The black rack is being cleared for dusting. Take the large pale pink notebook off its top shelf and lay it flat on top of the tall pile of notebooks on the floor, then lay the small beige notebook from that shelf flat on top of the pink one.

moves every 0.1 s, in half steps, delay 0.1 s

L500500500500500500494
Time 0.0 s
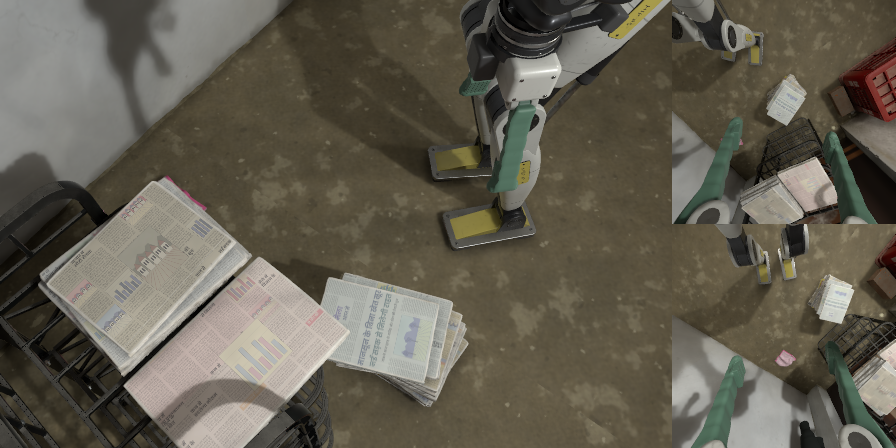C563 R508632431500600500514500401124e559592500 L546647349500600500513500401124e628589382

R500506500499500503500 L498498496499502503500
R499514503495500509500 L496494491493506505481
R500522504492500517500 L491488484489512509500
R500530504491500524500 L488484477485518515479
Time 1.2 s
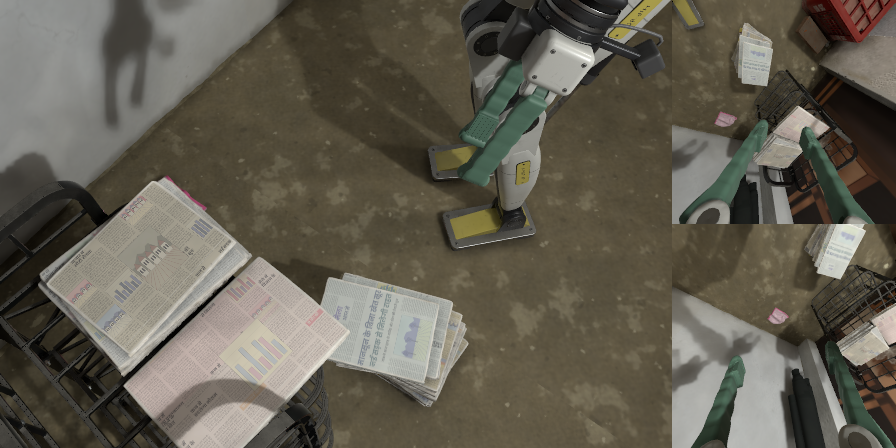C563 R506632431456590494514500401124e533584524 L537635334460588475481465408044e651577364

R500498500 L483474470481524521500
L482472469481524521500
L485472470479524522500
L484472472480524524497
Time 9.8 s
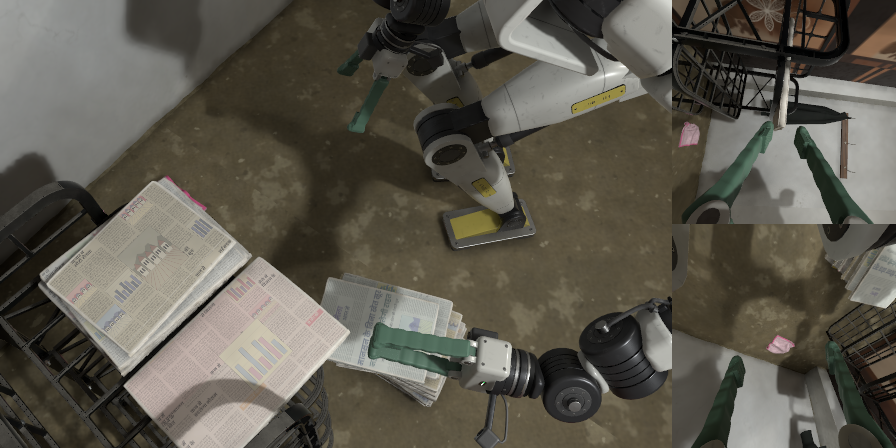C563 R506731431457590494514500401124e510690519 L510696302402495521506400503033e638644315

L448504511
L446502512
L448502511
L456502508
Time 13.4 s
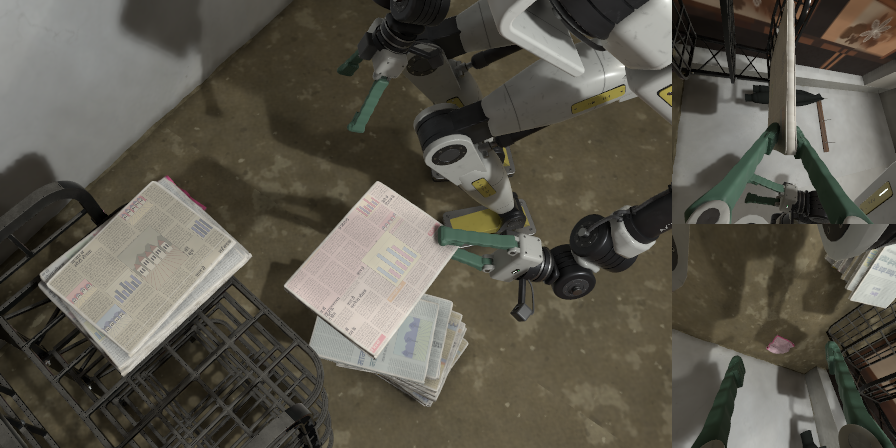C563 R506731431457590494514500401124e510690519 L542726354405470505530405502014e641666357

L509604526504484479500
L505604526504484479500
L503604527503484477500
L502604525503484477500
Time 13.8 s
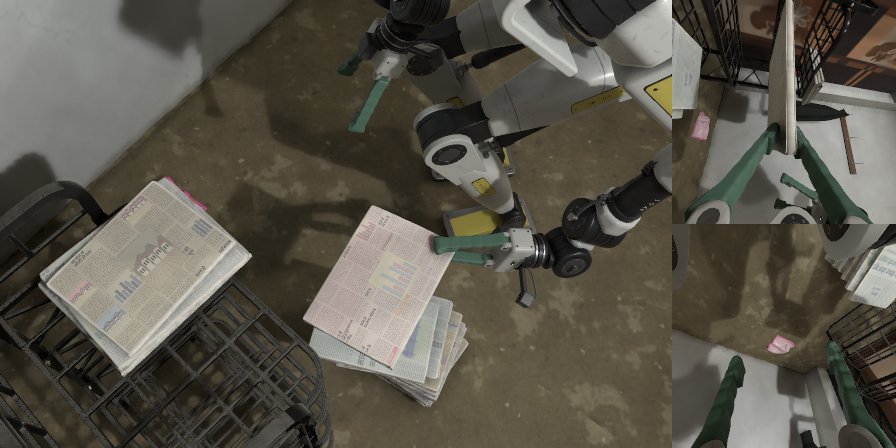C563 R506731431457590494514500401124e510690519 L543747359401485493515401501014e636672367

L501600523501484478500
L501592522499484478500
L501570517500488485500
L501544513500494491500
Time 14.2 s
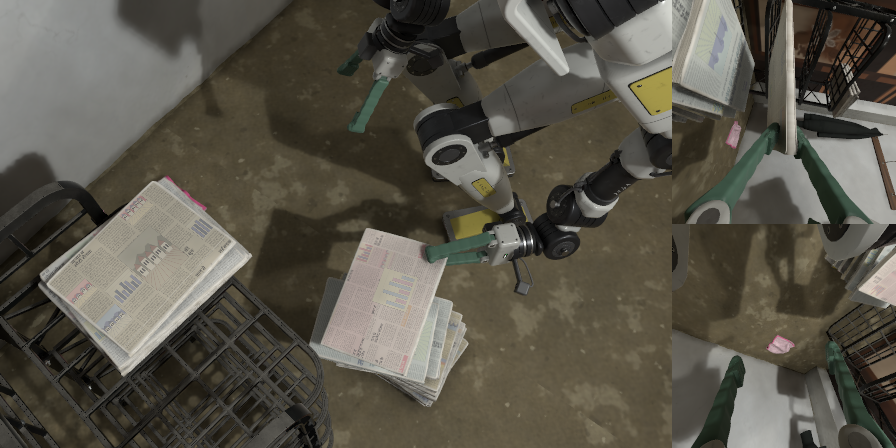C563 R506732431457590494514500401124e510690519 L544770364402505480495400498014e625680379

L500520504498498496500
L501504502
hold
hold
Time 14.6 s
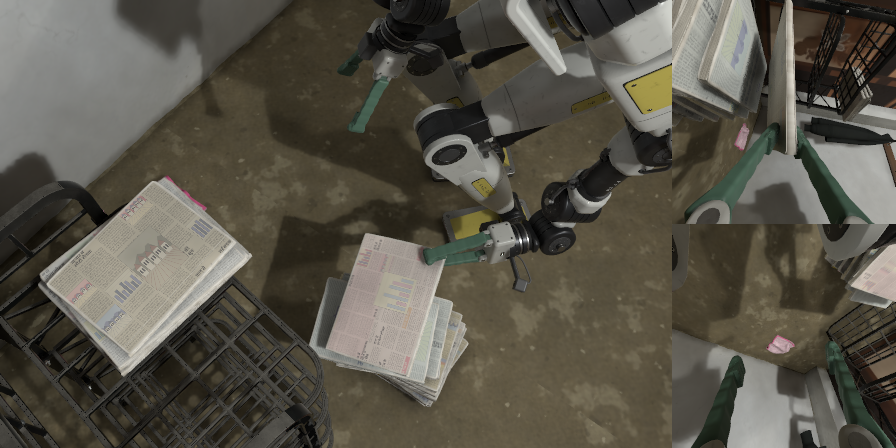C563 R506731431457590494514500401124e510690519 L544773365402508479492400498014e624681380

hold
L499498498497500503500
L499506498
L500522500498500501500
L502538499498498496500
L504548498499498494500
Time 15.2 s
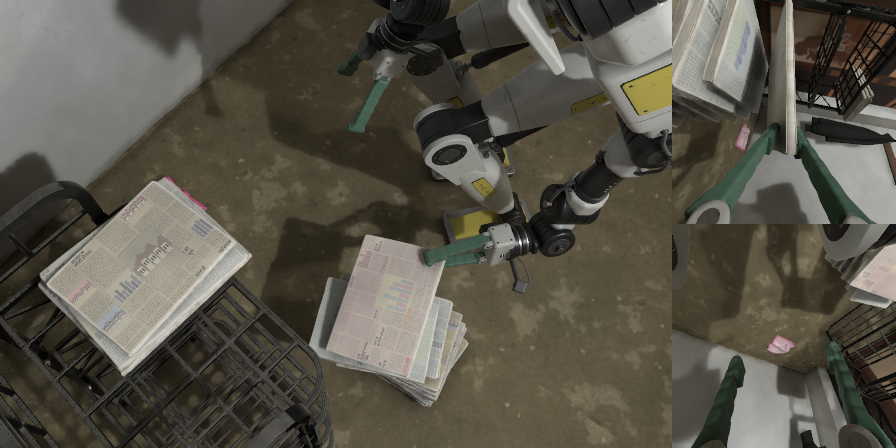C563 R506732431457590494514500401124e510690519 L544775365402508479492400498014e621683380

L504554498500500491500
L504556498502500490500
L502550499502500490500
L500542500502500490500
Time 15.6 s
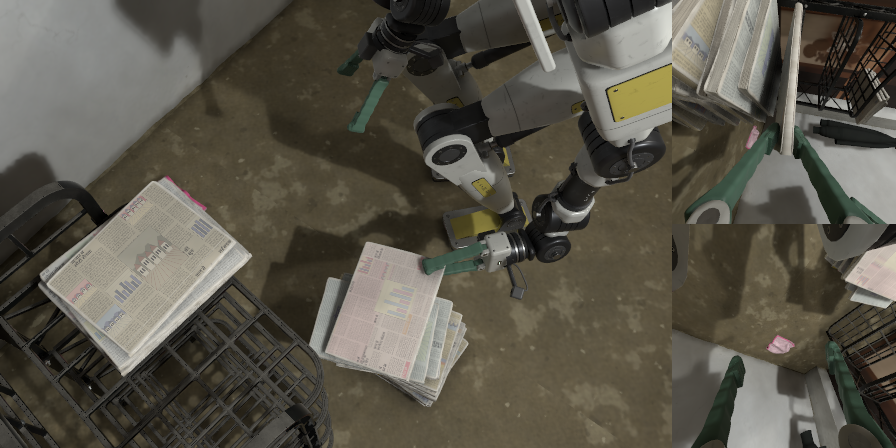C563 R506731431457590494514500401124e510690519 L545788365403513479487401498014e604691379

L500536500502500490500
L500534500502500490500
L500528500507500491514
L500516500506502493500
